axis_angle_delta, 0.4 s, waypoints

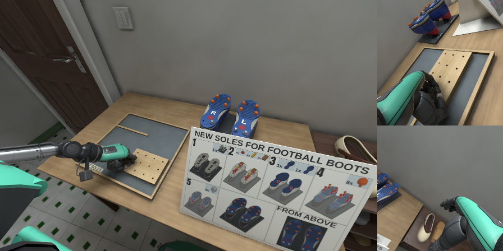R 481 -335 551, 0 0 -100, 100 0 0, 96, tips 15 -12 123, 21 106 124, 4 106 125, -13 107 122, -28 104 102. L 319 389 22, 0 0 -100, -84 54 0, 4, tips 18 -33 106, 18 -60 108, 6 -43 71, -10 -40 64, -21 -39 57. Base. Head 20 39. Camera 128 29 554, 66 27 -71, 34 -94 -4

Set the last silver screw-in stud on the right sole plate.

right position: 0.0 0.0 0.0; rotation: -0.26 -0.86 -0.43 0.2
left position: 0.0 0.0 2.1; gripper: 0.0; thumb: 0.0 -0.7 -0.2; index: 0.1 0.8 -0.3; middle: 0.0 0.0 -0.5; ring: 0.0 0.0 -0.5; little: 0.0 -0.1 -0.4
base: 0.0 0.0 0.0
